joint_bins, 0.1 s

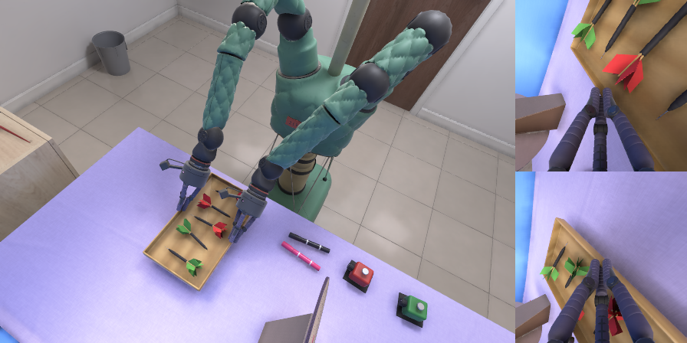R joints 7 18 89 29 81 -10 110, 692 -193 58, 68 -1 -73, -37 -86 -34, 7. L joints -13 35 80 35 44 -32 101, 692 2 56, 82 0 -57, -29 -87 -41, 7. Torso joints 223. Camera 981 153 886, -54 -21 -82, -49 86 10

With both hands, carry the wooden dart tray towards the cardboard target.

128 132 128 125 120 128 135 0 130 131 128 125 124 128 130 0 128
